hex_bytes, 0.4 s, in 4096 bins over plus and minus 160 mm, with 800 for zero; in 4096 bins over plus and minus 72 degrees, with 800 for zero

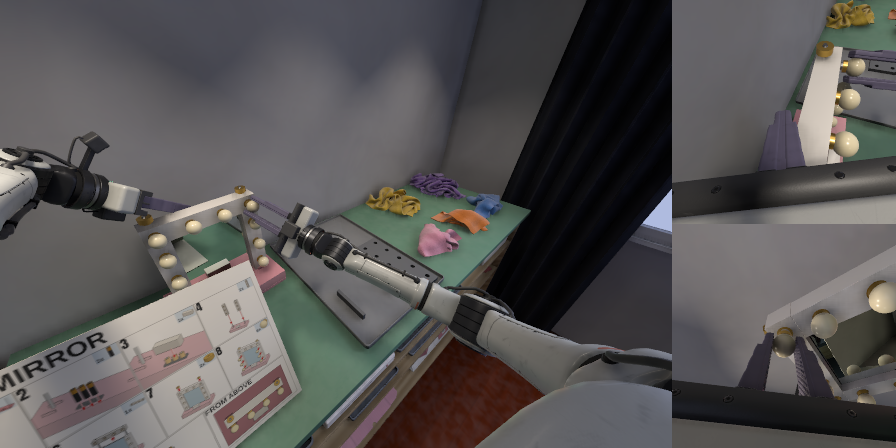R -217 294 535, -86 -23 46, -45 76 -46, 30. L -374 281 498, 30 61 73, 92 0 -38, 0. Base. Head -30 33. Camera 567, 0 55 84, 100 0 0

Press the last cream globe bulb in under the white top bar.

8508048D8800800800FFC802800805800800800FFF7FF7FF7FF800800
